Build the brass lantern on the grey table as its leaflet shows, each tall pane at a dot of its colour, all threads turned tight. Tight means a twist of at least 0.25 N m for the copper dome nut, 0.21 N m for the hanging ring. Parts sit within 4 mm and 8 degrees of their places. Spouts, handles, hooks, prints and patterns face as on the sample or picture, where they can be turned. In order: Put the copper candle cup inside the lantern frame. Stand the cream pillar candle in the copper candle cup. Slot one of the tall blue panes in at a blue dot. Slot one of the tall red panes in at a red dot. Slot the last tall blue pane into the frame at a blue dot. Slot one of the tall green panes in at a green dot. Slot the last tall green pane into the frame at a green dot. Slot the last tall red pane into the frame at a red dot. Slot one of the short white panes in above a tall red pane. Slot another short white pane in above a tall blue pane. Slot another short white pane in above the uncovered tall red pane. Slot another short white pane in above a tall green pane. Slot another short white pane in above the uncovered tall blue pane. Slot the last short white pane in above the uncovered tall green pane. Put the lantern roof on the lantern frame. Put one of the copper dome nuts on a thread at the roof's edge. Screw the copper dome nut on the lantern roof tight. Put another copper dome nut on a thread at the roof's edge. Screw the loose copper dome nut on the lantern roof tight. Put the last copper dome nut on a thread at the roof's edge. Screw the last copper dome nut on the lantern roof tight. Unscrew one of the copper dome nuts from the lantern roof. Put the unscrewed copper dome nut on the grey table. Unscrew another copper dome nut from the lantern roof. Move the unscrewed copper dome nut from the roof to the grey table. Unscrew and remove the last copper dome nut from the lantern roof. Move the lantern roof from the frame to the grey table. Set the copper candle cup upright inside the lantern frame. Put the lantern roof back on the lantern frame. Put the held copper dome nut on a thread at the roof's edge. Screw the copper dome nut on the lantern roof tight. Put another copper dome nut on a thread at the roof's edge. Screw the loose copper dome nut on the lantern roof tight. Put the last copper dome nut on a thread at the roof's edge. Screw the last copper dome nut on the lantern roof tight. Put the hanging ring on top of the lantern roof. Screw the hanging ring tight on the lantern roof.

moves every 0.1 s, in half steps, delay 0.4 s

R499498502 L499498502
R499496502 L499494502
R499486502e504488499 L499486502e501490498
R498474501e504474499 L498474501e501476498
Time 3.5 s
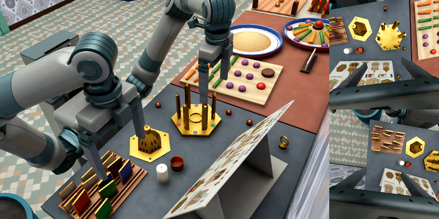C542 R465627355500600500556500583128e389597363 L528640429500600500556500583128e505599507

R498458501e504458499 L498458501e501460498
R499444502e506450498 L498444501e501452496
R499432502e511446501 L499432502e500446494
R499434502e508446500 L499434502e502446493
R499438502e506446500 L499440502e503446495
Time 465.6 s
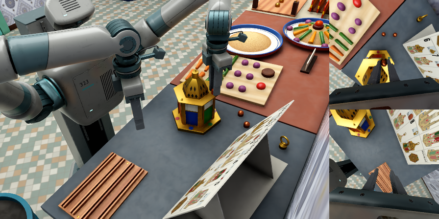C542 R470640396500600500524500403042e391568365 L532662453500600499537500407022e539590538

L498498501500646500500
L498498501499632498500
L498498501500554500500e507512496
L498498501500464500488
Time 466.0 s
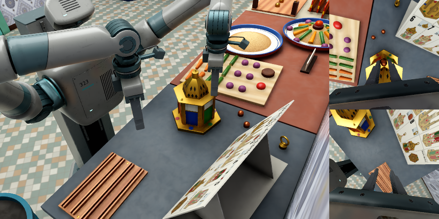C542 R470640396500600500524500403042e391568365 L532661453499600500472500404028e542596537

L498498501500392500500
L496498501500364500500e482466503
L496498501500356500500
L496498501500354500500
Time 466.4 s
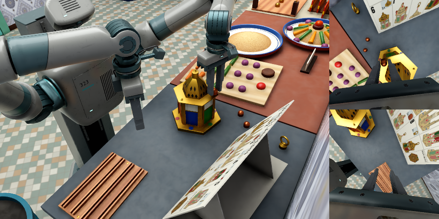C542 R470640396500600500524500403042e391568365 L532662453500600500416500446028e545601536

L496498501500354500500e475460499
L498498499500368500500
L496498499500446500500
L496498499500536500510
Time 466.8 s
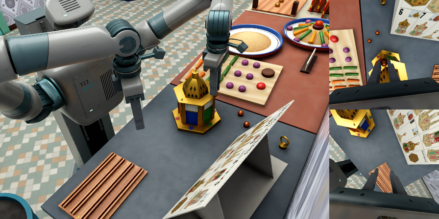C542 R470640396500600500524500403042e391568365 L532662453499600500467500406023e542596538

L496498501500606500505
L498498501500638500500e525538493
L500498500500646500500
L498498501500646500500
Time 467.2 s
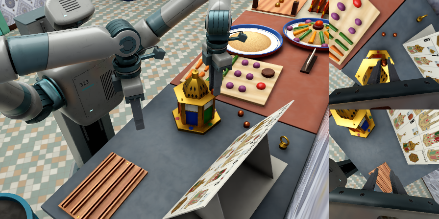C542 R470640396500600500524500403042e391568365 L532661453500600499537500407023e539590538

L498498501500646500500e521536492
L498498501500632500500
L498498501500558500500
L496498501500470500488
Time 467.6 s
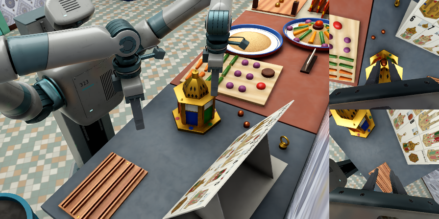C542 R470640396500600500524500403042e391568365 L532661453500600500472500404028e542596537

L498498501500402500500e487476504
L496498501500372500500
L498498501500364500500
L498498501499364498500e480464502
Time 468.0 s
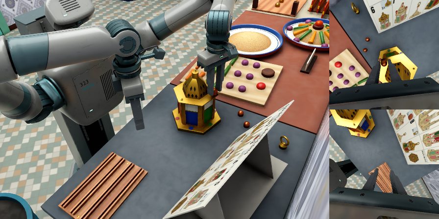C542 R470640396500600500524500403042e391568365 L532661453499600500416500445025e545601536

L498498501500364500500
L496498501500370500500
L498498501500406500500
hold
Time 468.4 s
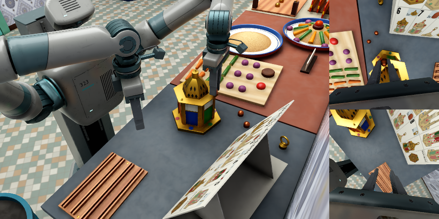C542 R470640396500600500524500403042e391568365 L532661453499600500471500404022e542595538

L498498499500482500500
hold
hold
hold
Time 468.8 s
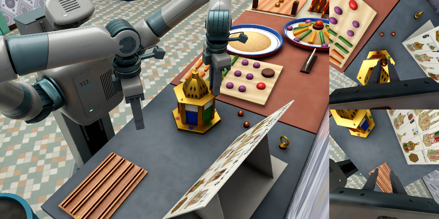C542 R470640396500600500524500403042e391568365 L532661453500600499536500407022e539591538

L496494501
L496488501
L496482501
L498480501
L498484501
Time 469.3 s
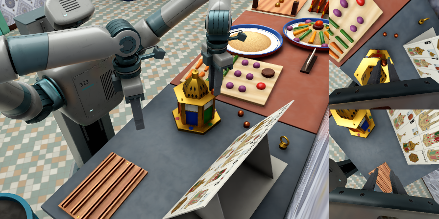C542 R470640396500600500524500403042e391568365 L532661453500600499540500408022e539591538

hold
hold
hold
L500482500e492488494
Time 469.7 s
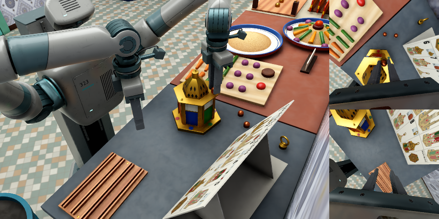C542 R470640396500600500524500403042e391568365 L532659453500600499540500408022e538590538

R499498502 L506466500
R509496516500494500500 L530448504500502500500
R522494535500488500500 L558440508502506499500
R546490566500476500500 L589448512500510500500
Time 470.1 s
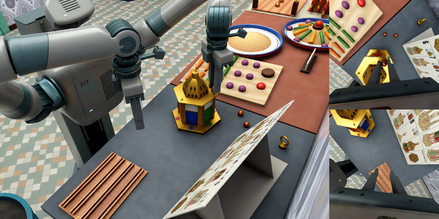C542 R470640396500600500524500403042e391568365 L532659453499600499540500408022e538590538

R567486591500468500500e588490548 L610462515499514498500
R578484609500462500500e605492562 L619478516499516498500
R583482618500460500500e609494571 L621486518499516498500
R581482618500458500500e610502573 L617496517501516498500
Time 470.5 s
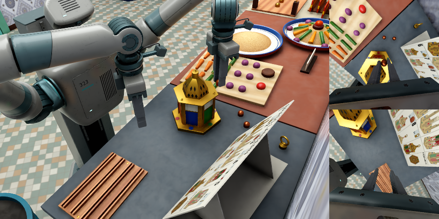C542 R472639399500600500528500404042e393568366 L538651453499600500538500408022e537588539

R583484618500458500500e609506577 L608504515501514498500
R583484616501458498500e608512580 L584516510501510498500
R583484618501460498500e605518587 L554522506499506498500
R581484618501458498500e603524592 L526518503
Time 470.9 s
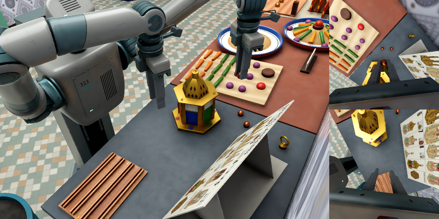C542 R485637416499600500548500412042e408566375 L558647456499600499530500405022e539591539

R581484616500458500500e600528598
R577490609500458500500e594532596 L498500501499500498500
R569498597502460499500e583536589
R552512575501472498500e565534567
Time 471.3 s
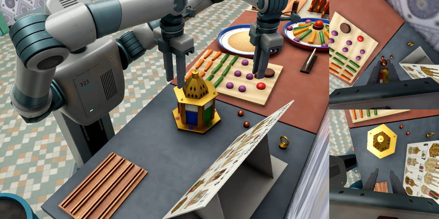C542 R501634438499600500569500428042e429568392 L572650458499600500524500403022e542596537

R536522552501484498500
R518520528
hold
hold
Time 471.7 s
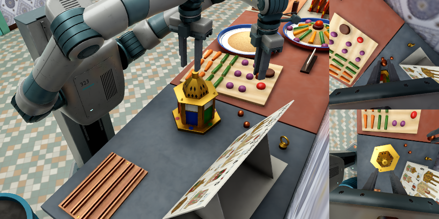C542 R512633454499600500583501444042e441572405 L572651458500600500524500403022e542596537

hold
R496498501
hold
hold
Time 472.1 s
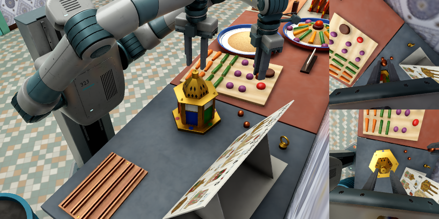C542 R516636459500600500585500447042e446575410 L572651458500600500524500403022e542596537

R494498500
hold
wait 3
R495516497
R493534496
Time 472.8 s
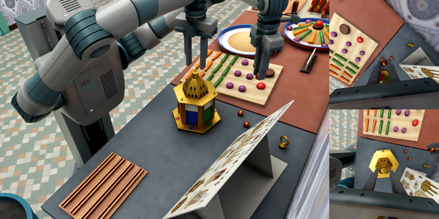C542 R516636459500600500585500447042e446575410 L572651458500600500524500403022e542596537

R493550496
R495552497
R498538499
hold
hold
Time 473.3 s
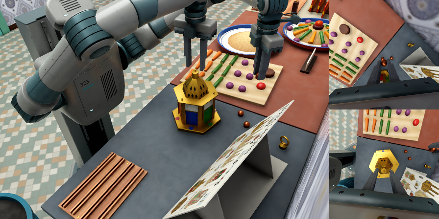C542 R515638459500600500585500447042e446575409 L572651458500600500524500403022e542596537

hold
R496498499500500500460
R496498499500500500460
R496500501500500500469
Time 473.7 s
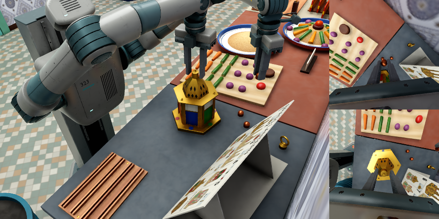C542 R515645458500600500585500447042e447577407 L572651458500600500524500403022e542596537

hold
hold
hold
R498490501
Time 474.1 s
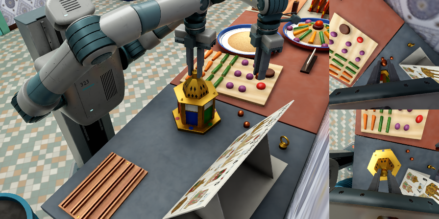C542 R515646458500600500585500447023e447578407 L572651458500600500524500403022e542596537

R498478499
R498464499
R495456497
R484448486
R470446467e470476481
R450456439
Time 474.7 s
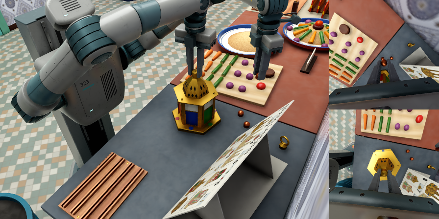C542 R515645458499600500585500447023e447577407 L572651458500600500524500403022e542596537

R432472415
R419488398
R415494391e423490397
R416496393e420494400
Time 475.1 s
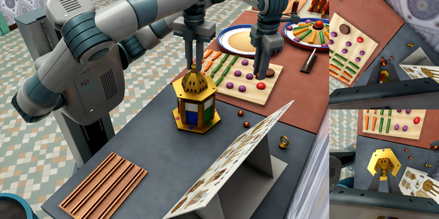C542 R514637456500600500585500447023e445575406 L572651458500600500524500403022e542596537

R419496398e421498410
R431498418e434502427
R449498437
R469498465
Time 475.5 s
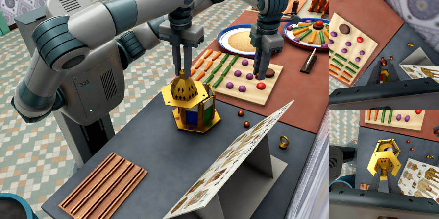C542 R502634441500600500585500447023e433571391 L572651458500600500524500403022e542596537

hold
hold
hold
hold
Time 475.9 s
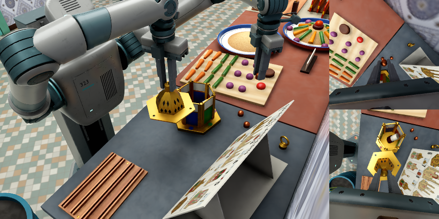C542 R491634426500600500585500447023e420571378 L572651458500600500524500403022e542596537

hold
R496514493
R494536485
R490572474
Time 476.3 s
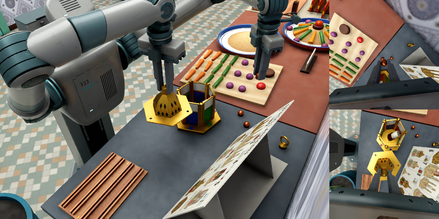C542 R489635424500600500585500447023e419571377 L572651458500600500524500403022e542596537

R488600464e502540454
R486620458e502548448
R486628458e506552448
R488628466e514554453
R492624477e520554461
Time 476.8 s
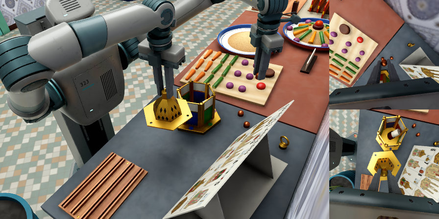C542 R489642422500600500585500447023e419575372 L572651458500600500524500403022e542596537

R492604488e523546473
R495578495e520536482
R496548499e514524490
R496530501e510516493
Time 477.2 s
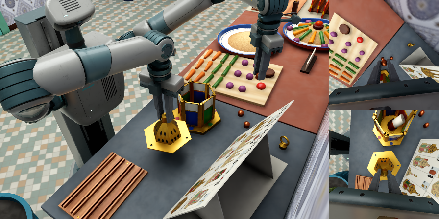C542 R487661416500600500585500447023e420581366 L572651458500600500524500403022e542596537

R498518501e507510496
R498514499
R498510499
hold
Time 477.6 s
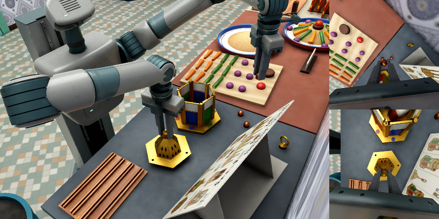C542 R487676414500600500585500447023e423587362 L572651458500600500524500403022e542596537

hold
hold
R496498501501500498519
hold
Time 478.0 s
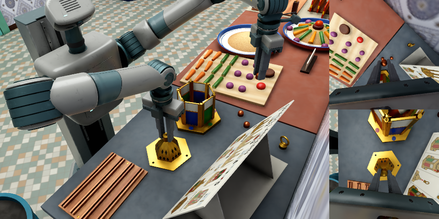C542 R487679414500600500585500447023e424588362 L572651458500600500524500403022e542596537

hold
R498498499500500500500
R498496501
R498480501
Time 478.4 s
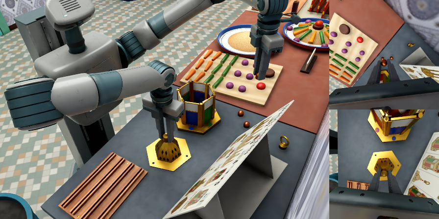C542 R487680414500600500585500447038e424588362 L572651458500600500524500403022e542596537

R499458502
R505426511
R514408521500502500511
R524416533500510500500e510462543
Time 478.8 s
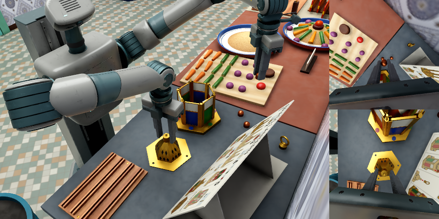C542 R487679414500600500585500447042e424588362 L572651458500600500524500403022e542596537

R528438540498520501500
R528460542499532502500
R528472542499542502500
R531478545499546502500
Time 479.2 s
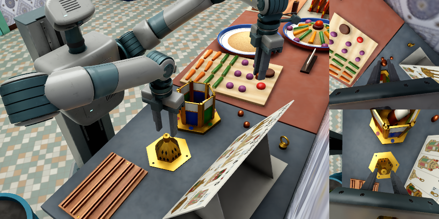C542 R488668416500600500585500447053e423583366 L572651458500600500524500403022e542596537

R534482548498548501500
R538482554498548501500
R542484559498548501500
R542486561499548502500e545488577
